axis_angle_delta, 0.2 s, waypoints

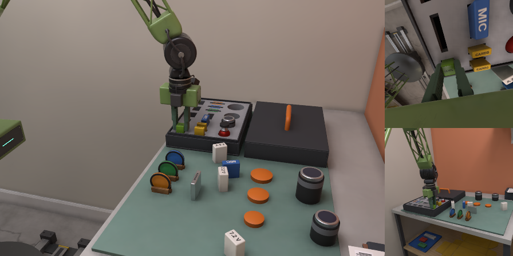R 740 203 876, 0 0 -100, 100 -10 0, 24. Base. Camera 940 -691 1332, -16 88 -44, 98 18 -1

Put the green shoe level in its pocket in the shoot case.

position: 0.0 0.0 -0.1; gripper: 3.9
base: 0.0 0.0 0.0
